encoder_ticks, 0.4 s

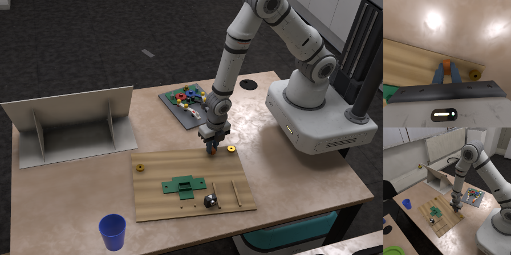R joints -7 40 130 0 9 -95, 443 50 25, 0 0 -100, -97 -23 0, 16. Torso joints 486. Base. Camera 895 994 1076, -27 -69 -67, -95 30 6
1964,2506,3530,2046,2152,962,16,486,0,0,2048

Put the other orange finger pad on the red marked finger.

1969,2484,3537,2046,2167,955,0,486,0,0,2048
